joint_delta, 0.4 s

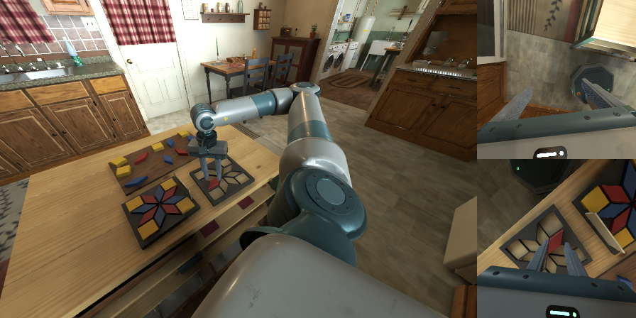R joints 99 77 -101 132 -90 87 -60, 417 -396 59, 0 0 -100, 91 41 0, 41. L joints 2 113 17 126 120 -90 39, 377 438 259, 0 0 -100, 0 -100 0, 128. Torso joints 605. Base. Head -59 41. Camera 97 -72 538, 39 -64 -66, -85 -52 0

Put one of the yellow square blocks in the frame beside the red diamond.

R545401516401561528440525 L499501500499500500500500 B500500500
